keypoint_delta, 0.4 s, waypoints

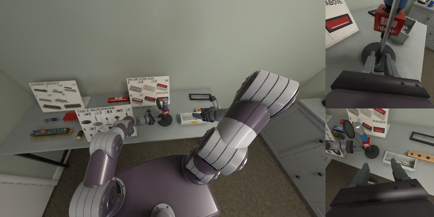R 231 574 412, -38 70 60, 84 0 54, 62. L -39 834 543, 75 46 48, 54 0 -84, 28. Base. Camera 921, 0 79 61, 100 0 0

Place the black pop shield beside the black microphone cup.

R500500500 L457460454515510474467510536 B500500500
